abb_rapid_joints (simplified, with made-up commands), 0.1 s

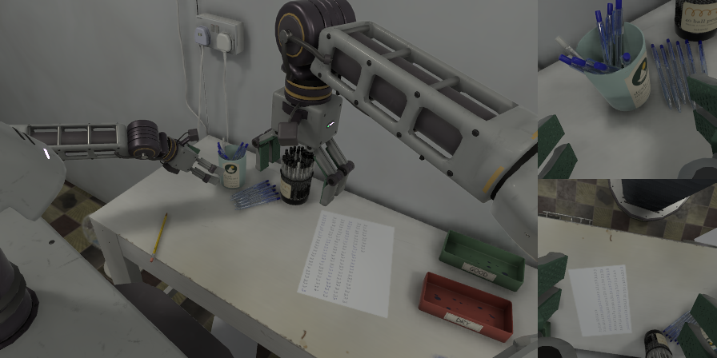R joints 127 32 -93 105 -55 98 -105, 428 -40 393, 0 0 -100, 0 100 0, 112. L joints 21 82 -33 120 -129 43 -142, 604 380 104, 72 -12 -69, -16 -99 0, 112. Torso joints 312. Camera 30 -288 770, 61 47 -63, 63 -77 4
T_ROB_R: MoveAbsJ [127.0,31.7,-93.1,104.8,-55.4,97.6,-105.3], v10, fine, tool0;
T_ROB_R: g_MoveTo 111.9;
T_ROB_L: MoveAbsJ [21.3,82.4,-33.0,119.9,-128.6,42.6,-142.3], v10, fine, tool0;
T_ROB_L: g_MoveTo 112.0;
Set_torso [311.5];

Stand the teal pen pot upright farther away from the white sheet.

T_ROB_L: MoveAbsJ [19.4,77.8,-33.1,117.0,-139.9,37.0,-136.9], v200, fine, tool0;
